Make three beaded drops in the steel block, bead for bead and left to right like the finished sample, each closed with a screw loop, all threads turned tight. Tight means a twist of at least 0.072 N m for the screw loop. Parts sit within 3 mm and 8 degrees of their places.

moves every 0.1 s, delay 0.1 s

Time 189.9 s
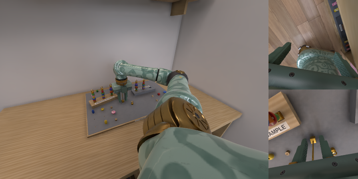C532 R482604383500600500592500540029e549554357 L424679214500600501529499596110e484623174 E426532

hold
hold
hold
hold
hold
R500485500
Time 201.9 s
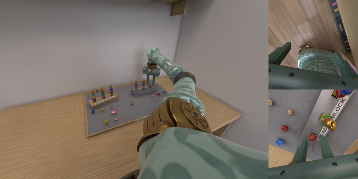C532 R531590420500600500411500546030e556553354 L424679214500600501529499596110e484623173 E426532

R516462492500500500508
R532478485
R544494480
R547504478
R540516481
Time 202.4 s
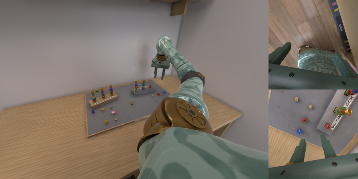C532 R551581410500600501411499546038e566554347 L424679214500600501529499596110e484623173 E426532

R528531487
R516538493e508525487
R506535497
R502524499
R500510500
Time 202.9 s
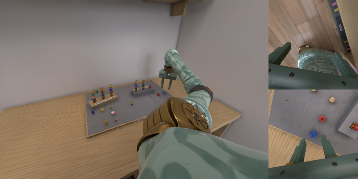C532 R556598408500600500411500546038e570567341 L423680214500600500529499596110e483623173 E426532

hold
R500499499
hold
R499505500
R499513500e501505497
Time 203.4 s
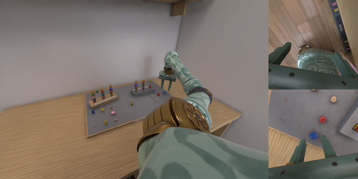C532 R556600408500600500411500546038e570567341 L423680214500600501529499596110e483623173 E426532

R500517500e503504496
R500515499
R500509499
hold
hold
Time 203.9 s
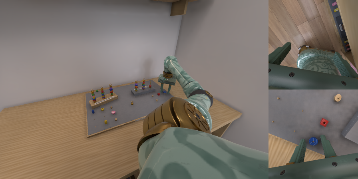C532 R556605407500600500411500546038e571569339 L424679214500600501529499596110e484623173 E426532

R500499500500500500462
hold
hold
hold
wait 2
R500485500
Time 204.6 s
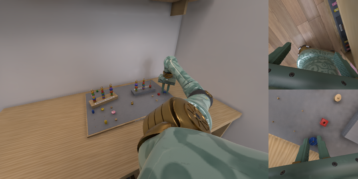C532 R556605407500600500411500546021e571569339 L424679214500600501529499596110e484623173 E426532

R500469500
R497458501
R491453504
R480457508
R470465513
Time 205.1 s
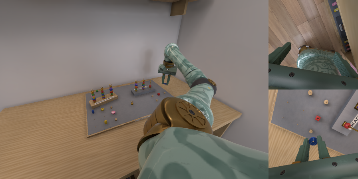C532 R550581411500600500411500546021e570553344 L423679214500600501529499596110e484623173 E426532

R462480517e471486524
R458492519e466497523
R463497518e469499518
R472499513e476499514
R485499507e487500507
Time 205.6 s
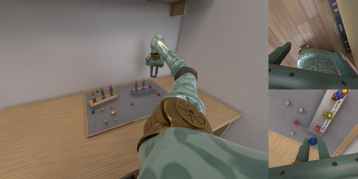C532 R532578419500600500411500546021e554549355 L424679214500600500529500596110e484623173 E426532

Re496501502
hold
hold
R500511500
R500521500
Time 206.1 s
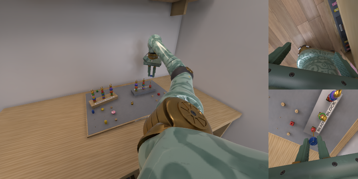C532 R531581420500600500411500546021e553550356 L424679214500600501529499596110e484623173 E426532

R500517500
R500508498
R500504498
R500505500
R500511500
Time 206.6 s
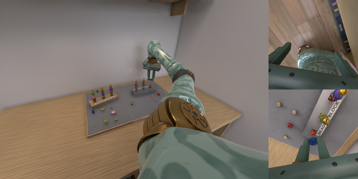C532 R531587420500600500411500546021e555552355 L424679214500600501529499596110e484623173 E426532

R500517500
R500519500
R500519500
R501514500
R501507499
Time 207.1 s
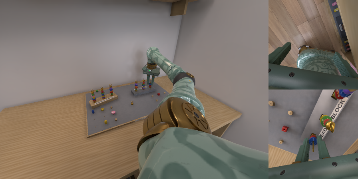C532 R531596420500600500411500546021e556556354 L424679214500600501529499596110e484623173 E426532

R500502499
hold
hold
R500499500500500500513
hold
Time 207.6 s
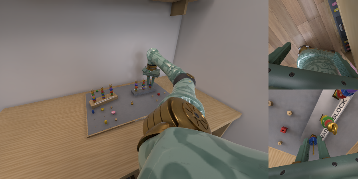C532 R531596420500600500411500546034e556556354 L424679214500600501529499596110e484623173 E426532

hold
hold
R501497500
R501485499
R500470498
R497459495
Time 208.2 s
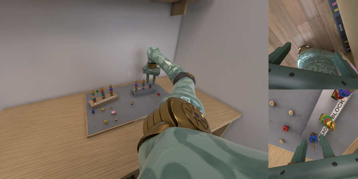C532 R531587419500600500411500546034e555554354 L423679214500600501529499596110e484623173 E426532

R492457490500500500496
R482467479
R474479468
R470490462
R468497460
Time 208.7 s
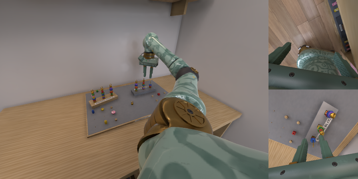C532 R518574405500600501411500546030e559548353 L423679214500600500529499596110e484623173 E426532

R468500459
R468501459e502499499
R468501459e497501502
R467500459e495501503
R467500459e492500505
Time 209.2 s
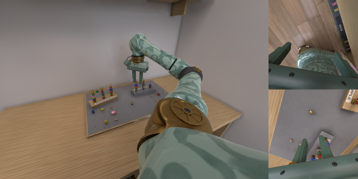C532 R500574383500600501411500546030e559548353 L423679214500600500529499596110e483623173 E426532

R467501460e488501507
R467500459e483500509
R467500459e481498510
R467500459e477497511
R468500459e473497511 Le500500501
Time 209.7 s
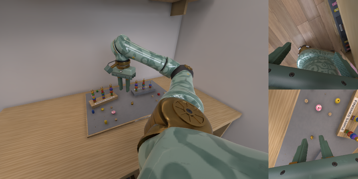C532 R482574361501600501411500546030e550546357 L424679214500600500529499596110e484623173 E426532

R468503460e472494510
R468507461e472489509
R471518463
R475528468
R482537477
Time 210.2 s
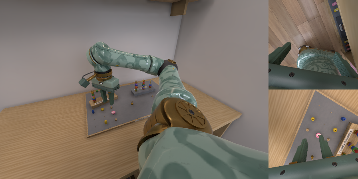C532 R467582344501600501411501546030e535543362 L424679214500600501529499596110e484623174 E426532

R489541485
R495537492
R498529497e500501500
R500517499e501500500
Re501500500
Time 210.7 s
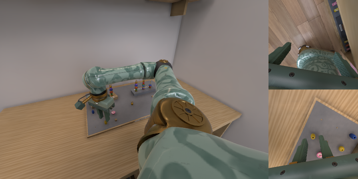C532 R463600340501600500411500546030e532544363 L423680214500600501529499596110e483623173 E426532

hold
hold
R501510500
R501519501
R501518501
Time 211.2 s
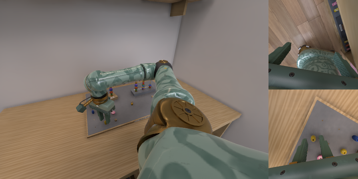C532 R464604340500600500411500546030e532544363 L423680214500600501529499596110e483623173 E426532

R500512500
R500505500
hold
R501501500500500500470
hold
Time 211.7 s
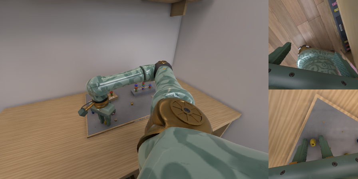C532 R464607340500600500411500546013e532545363 L423680214500600501529499596110e483623173 E426532

R500501500
hold
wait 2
R500485500
R500468501
R502455502
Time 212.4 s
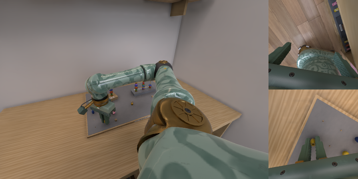C532 R464601340500600500411500546012e533544362 L423680214500600500529499596110e483623173 E426532

R505449505
R511451513
R518458521
R525469529501500500500
R530480536e524516493
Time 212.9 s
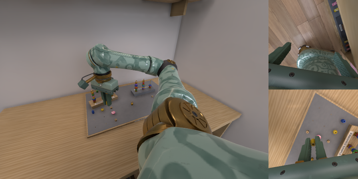C532 R473576351499600500411499546012e539544361 L423680214500600501529499596110e483623173 E426532

R533490540
R534497541500500499500
R535499541e527507490
R535500542e525500490
R535500542e522499491
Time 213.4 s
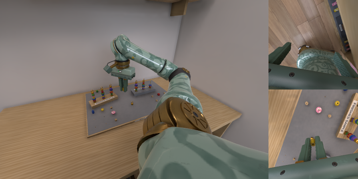C532 R492575374499600499411500546012e553551356 L423680214500600501529499596110e483623173 E426532

R535500542e516502493
R535500542e513501494
R535500542e509498495 Le500499500
R535499541e504498497
R535500541
